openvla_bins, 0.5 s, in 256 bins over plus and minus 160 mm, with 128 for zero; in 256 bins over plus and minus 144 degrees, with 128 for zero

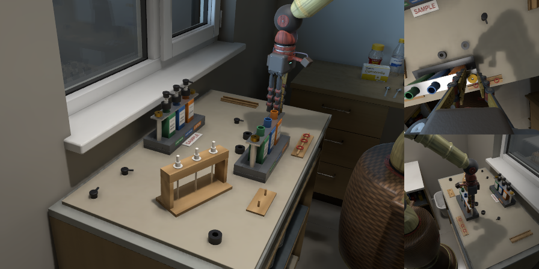R 245 -95 1268, -3 88 47, 63 -35 70, 29. Base. Camera 655, 3 -88 -47

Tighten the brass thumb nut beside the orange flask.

128 128 128 128 121 124 57 128 128 128
